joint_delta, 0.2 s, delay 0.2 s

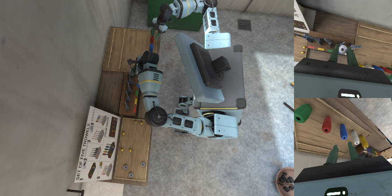R joints 99 90 -68 116 101 -72 -21, 436 -415 178, 29 30 -91, -72 69 0, 32. L joints 129 4 -83 87 -106 94 82, 544 -56 287, 50 0 -87, 0 -100 1, 25. Torso joints 422. Base. Camera 425 428 1282, 1 -31 -95, -99 -11 2

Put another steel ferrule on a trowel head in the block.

L496494496464494487472475 B500500500
